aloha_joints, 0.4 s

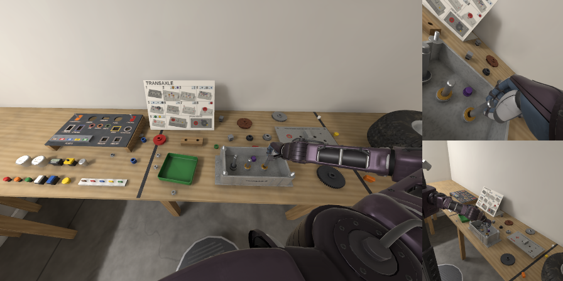R joints 80 95 -116 121 25 -44 82, 363 -405 130, 0 0 -100, 93 -36 0, 9, tips 12 28 105, 20 51 105, 5 48 105, -9 35 48, -18 35 43. Torso joints 804. Base. Head -20 50. Camera 122 -30 671, 60 -22 -77, -34 -94 0
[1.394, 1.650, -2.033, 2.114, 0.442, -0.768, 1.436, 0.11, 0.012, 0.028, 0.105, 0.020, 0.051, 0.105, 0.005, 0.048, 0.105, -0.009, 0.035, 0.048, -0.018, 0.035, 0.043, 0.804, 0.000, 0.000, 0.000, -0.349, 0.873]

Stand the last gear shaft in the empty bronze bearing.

[1.367, 1.616, -2.063, 2.086, 0.369, -0.746, 1.516, 0.00, 0.014, 0.035, 0.102, 0.019, 0.047, 0.105, 0.005, 0.046, 0.104, -0.009, 0.036, 0.048, -0.018, 0.034, 0.044, 0.804, 0.000, 0.000, 0.000, -0.348, 0.873]
